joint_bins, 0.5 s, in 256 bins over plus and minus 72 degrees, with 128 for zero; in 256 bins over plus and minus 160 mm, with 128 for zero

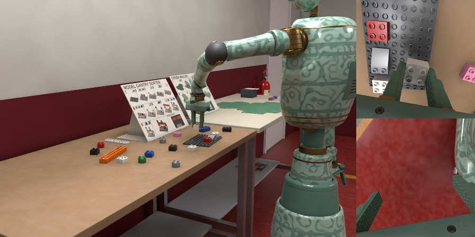R joints 7 21 -107 38 -151 28 -96, -33 -310 538, -26 -14 -96, 30 93 -21, 110. L joints 82 58 -109 96 101 -74 -19, 432 344 932, 0 0 -100, 99 15 0, 31. Torso joints 441. Base. Camera -641 1717 1301, 65 -74 -19, -75 -66 -1

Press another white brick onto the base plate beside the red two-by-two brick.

128 128 128 128 129 128 128 255 123 156 125 146 116 136 130 43 128 128 128 128
